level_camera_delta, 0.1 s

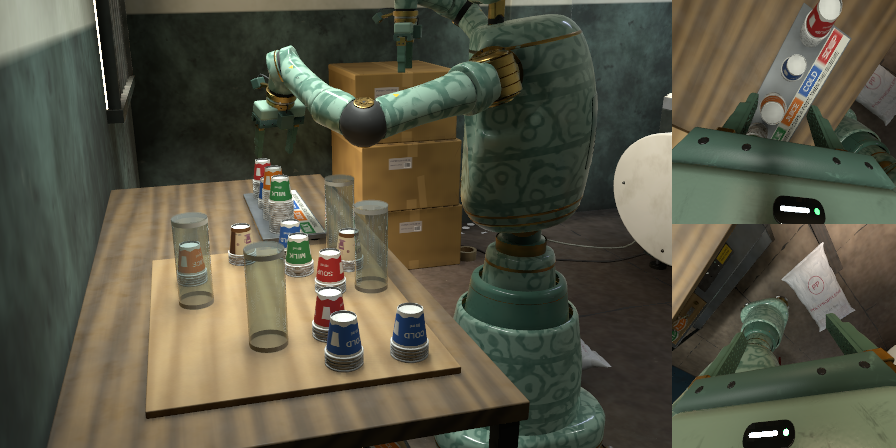R 194 193 2001, 0 100 0, 26 0 97, 110. L -151 338 1585, -18 94 30, 86 1 51, 69. Base. Camera 519, -1 31 95, 100 2 0

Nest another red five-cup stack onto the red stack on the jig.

R500500500500500500500 L516495445500517499500 B500500500
